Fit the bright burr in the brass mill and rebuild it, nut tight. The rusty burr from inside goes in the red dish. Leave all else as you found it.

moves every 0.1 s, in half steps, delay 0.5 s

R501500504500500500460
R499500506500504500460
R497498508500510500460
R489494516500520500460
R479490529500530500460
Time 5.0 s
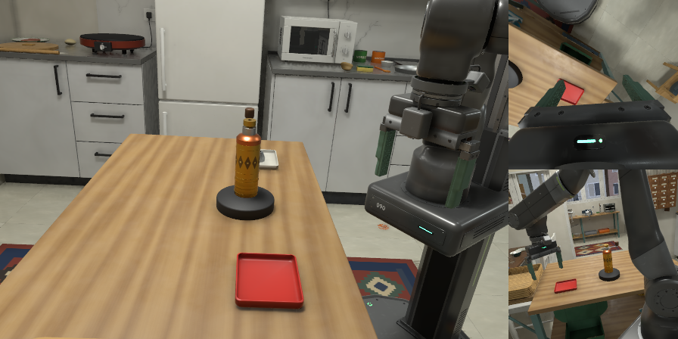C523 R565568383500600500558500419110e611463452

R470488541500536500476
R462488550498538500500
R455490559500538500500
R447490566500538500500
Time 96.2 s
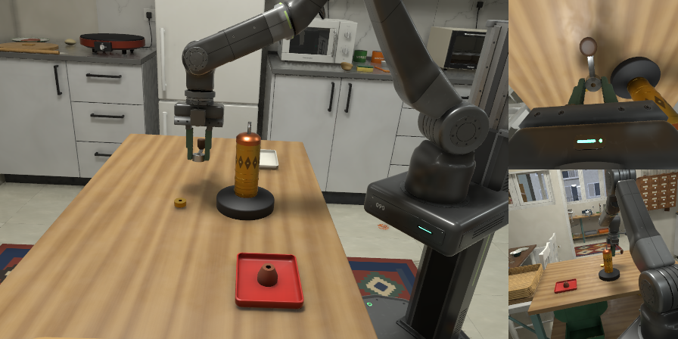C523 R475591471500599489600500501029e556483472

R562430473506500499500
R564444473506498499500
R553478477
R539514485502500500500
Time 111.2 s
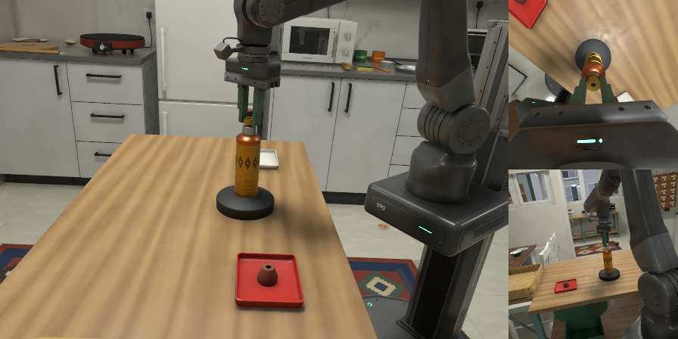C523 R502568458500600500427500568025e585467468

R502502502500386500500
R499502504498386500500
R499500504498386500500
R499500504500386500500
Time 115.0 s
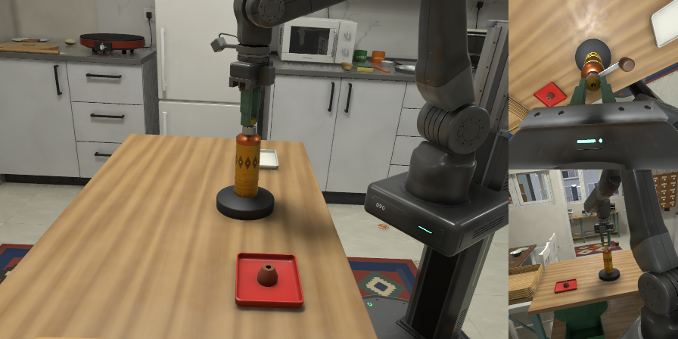C523 R502568458500600500553500585025e585467468

R498500502500616500500
R498500502500614500500
R498500502500614500500
R498500502500614500500
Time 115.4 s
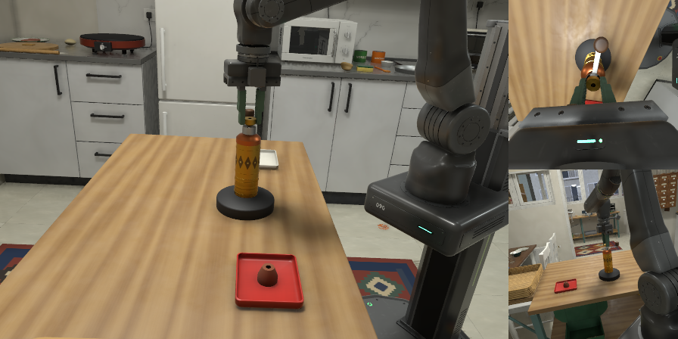C523 R502568458500600500599500517025e585467468

R498500502500614500500
R498500502500614500500
R498500502500614500500
R498500502500614500500
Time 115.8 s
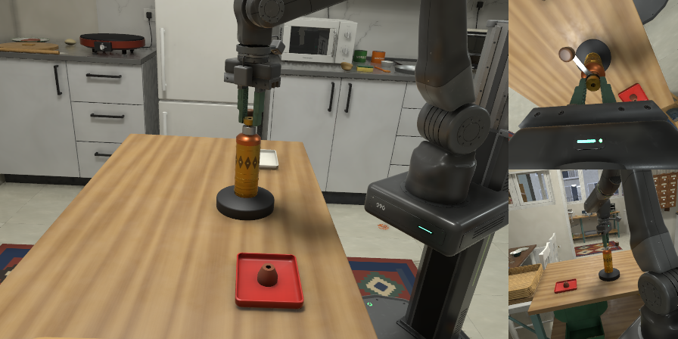C523 R502568458500600500572500430025e585467468

R498502502500614500500
R498502502500614500500
R497502504500614500500
R497502504500614500500
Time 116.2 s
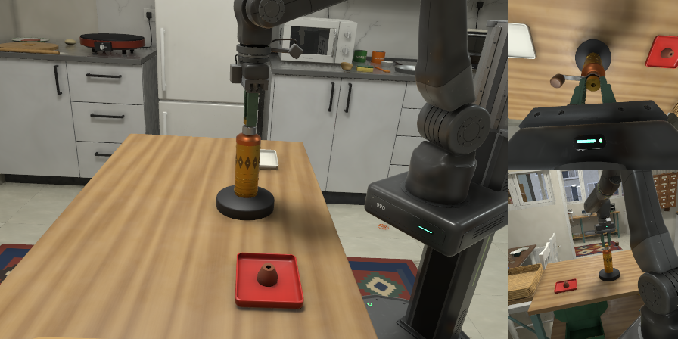C523 R503568458500600500497500400025e585467468

R497502504500614500500
R499502504500614500500
R500502502500614500500
R500502502500616500500
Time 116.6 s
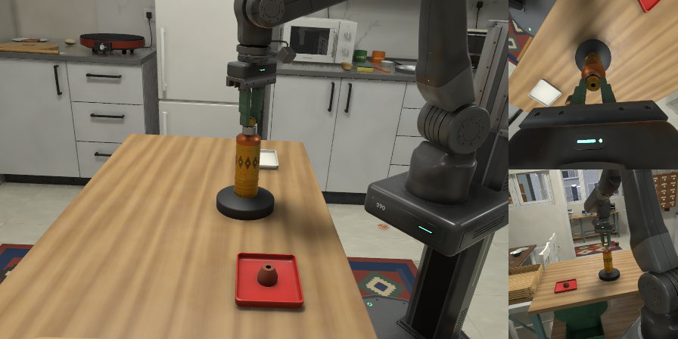C523 R502568458500600500431500428025e585467468

R500502502500608500512
R499502504500576500500
hold
R499500504500470500500
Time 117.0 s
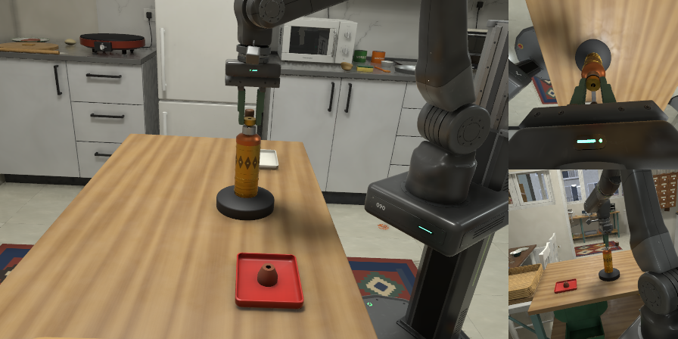C523 R502568458500600500400500502025e585467468

R500500502500416500500
R502502502500390500500
R501502504500386500500
R501502504500386500500
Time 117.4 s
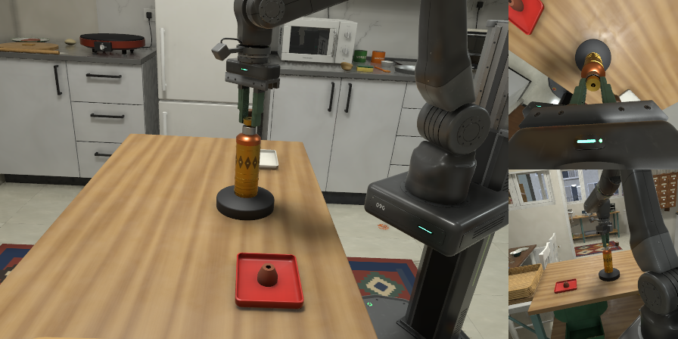C523 R502568458500600500427500568025e585467468

R499502504500386500500
R500502502500388500500
R500502502500388498500
R502502502500386498500
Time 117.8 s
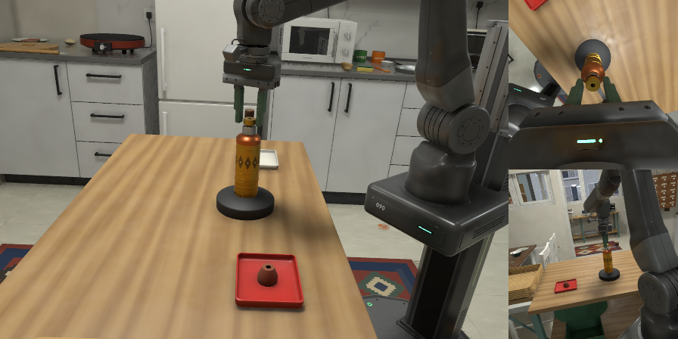C523 R502568457500600500404500528037e585467468

R501502504500386500500
R501502504500386500500
R501500504500386500500
R500502502500386500500
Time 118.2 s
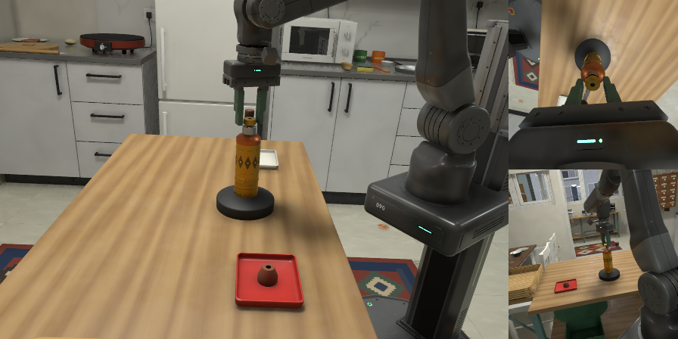C523 R502568457500600500420500439037e585467468

R500502502498388500500
R500502502500388500500
R501500504500386500500
R501502504500386500500
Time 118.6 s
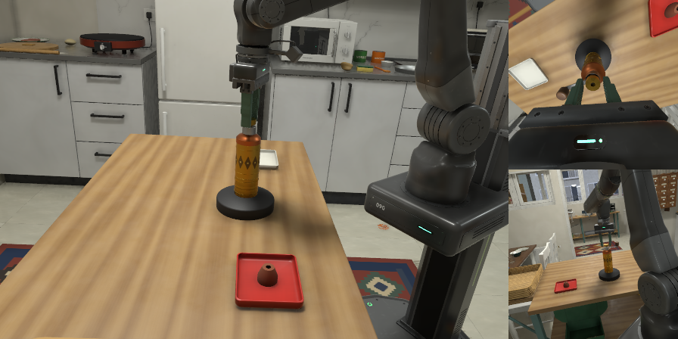C523 R502568458500600501482500402037e585467468

R499502504500386500500
R499502504500386500500
R502500502500386500500
R501502504500388500500
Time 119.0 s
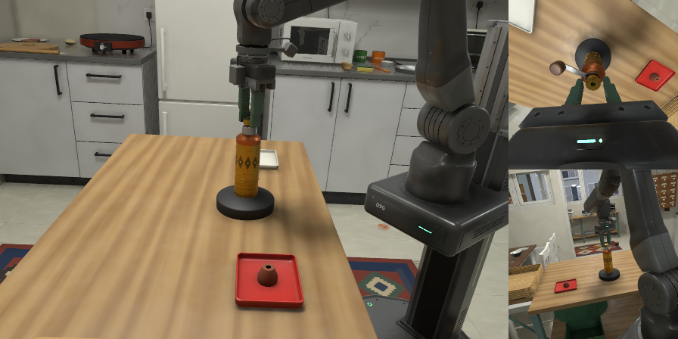C523 R502568457500600500560500420037e585467468

R501502504500388500500
R501502504500386500500
R500502502500386500500
R500502502500386500500
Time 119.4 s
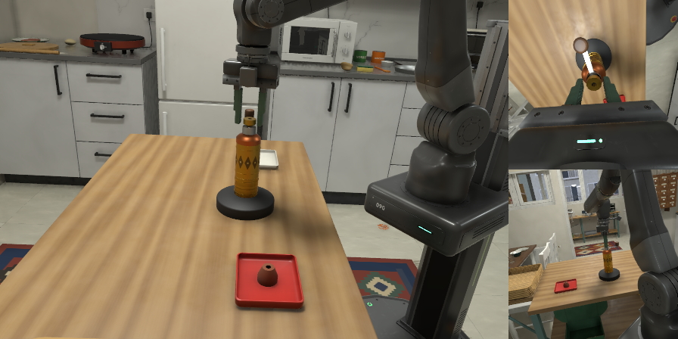C523 R502568457500600500600500492037e585467468

R500502502500394500463
R501500504500426500500
R501500504498460500500
hold
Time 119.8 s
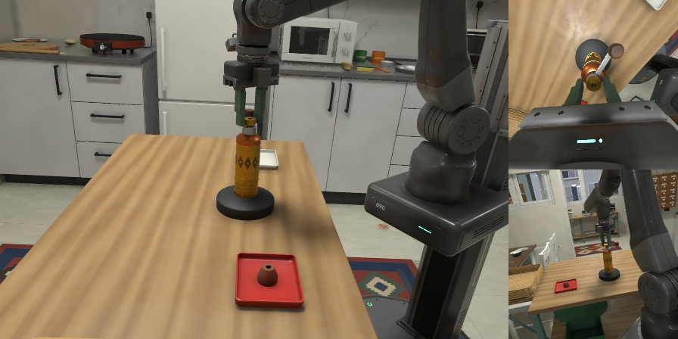C523 R502568458500600500566500575037e585467468

R500502502500496500500
R500502502
hold
hold
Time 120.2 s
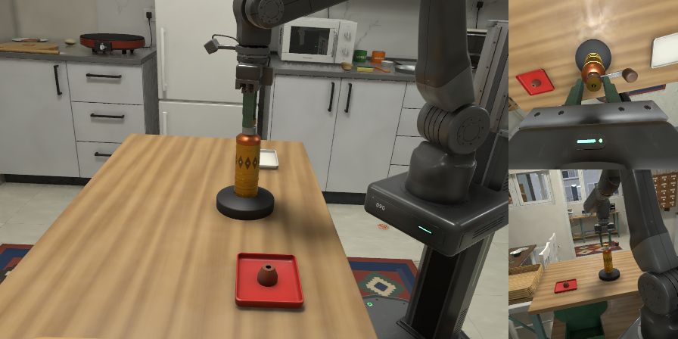C523 R502568457500600501510499599037e585467468

hold
R500502502500548500500
R500502502500594500500
R500502502500612500500
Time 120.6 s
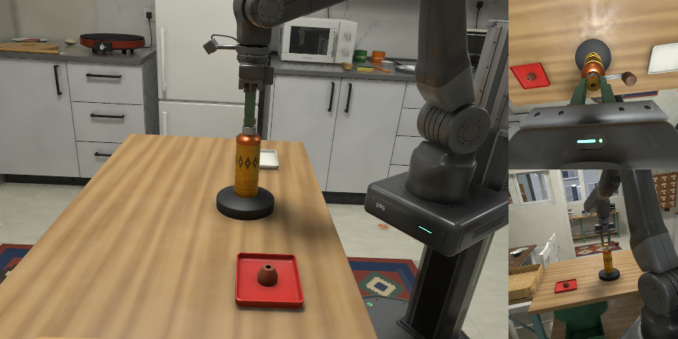C523 R502568458500600500503500600025e585467468

R500502502500614500500
R500502502500616500500
R500502502500616500500
R500502502500616500500
R500502502500616500500
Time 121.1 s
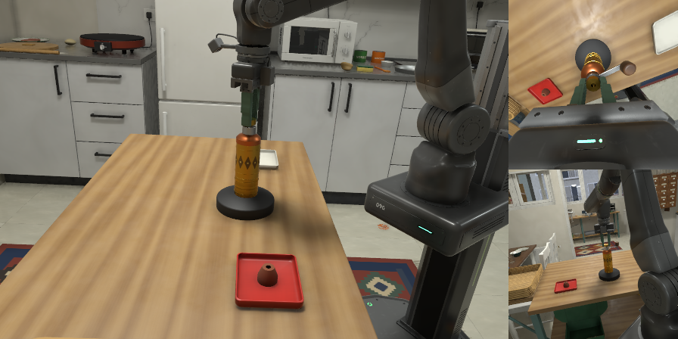C523 R502568458500600500553500585025e585467468

R500502502500616500500
R498502502500614500500
R498502502500614500500
R498502502500616500500
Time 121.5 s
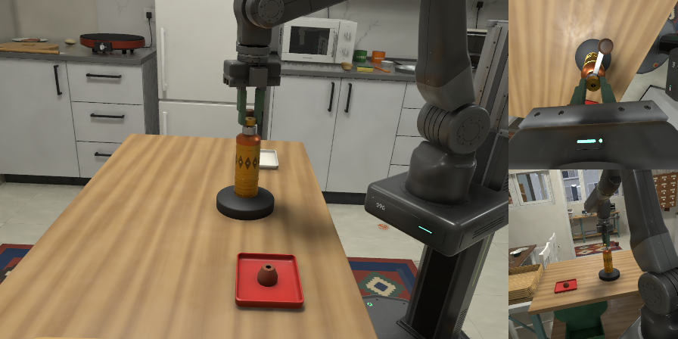C523 R502568458500600500596500527025e585467468

R498502502500616500500
R498502502500616500500
R498502502500616500500
R498502502500616500500
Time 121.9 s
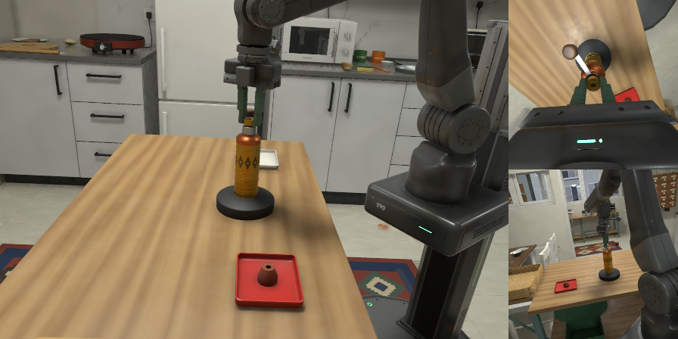C523 R503568458500600500585500447025e585467468

R498502502500614500500
R498502502500614500500
R497502504500616500500
R497502504500616500500
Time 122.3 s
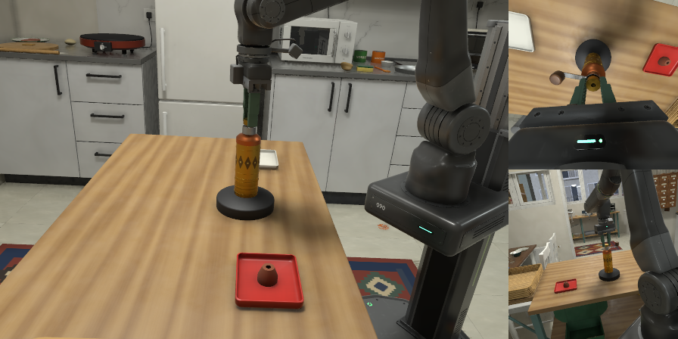C523 R503568458500600500518500402025e585467468

R497502504500616500500
R497502504500616500500
R497502504500614500500
R499502504500614500500
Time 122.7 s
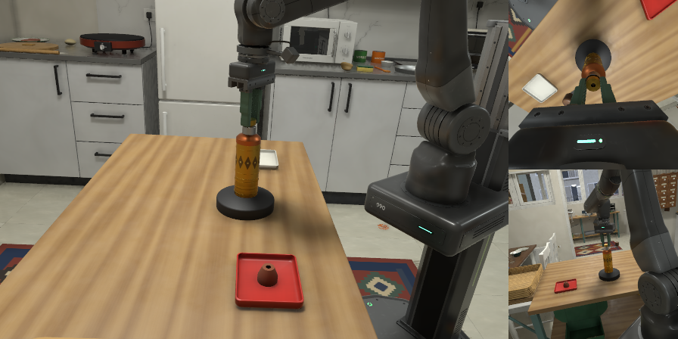C523 R503568457500600500439500421025e585467468

R499502504500616500500
R499502504500610500512
R499502504500576500500
hold
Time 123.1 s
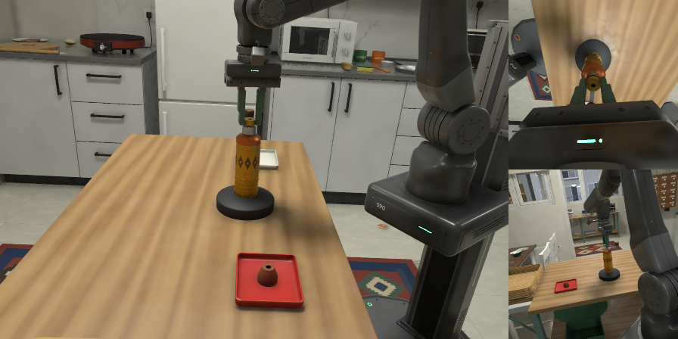C523 R502568457500600500400500492025e585467468

R499502504500468500500
R502502502500416500500
R502502502500392500500
R501502504500386500500
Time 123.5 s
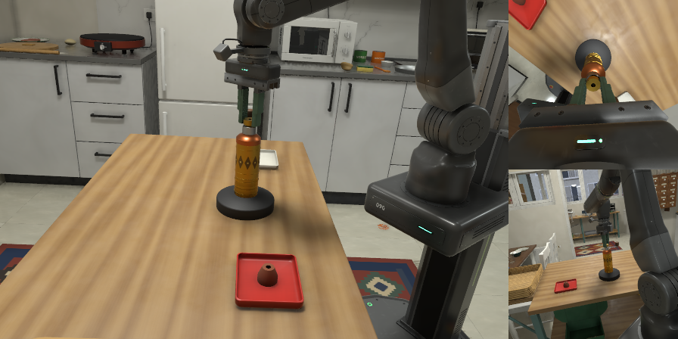C523 R502568457500600500424500566025e585467468

R499502504500386500500
R500502502500386500500
R500502502500386500500
R501502504500386500500
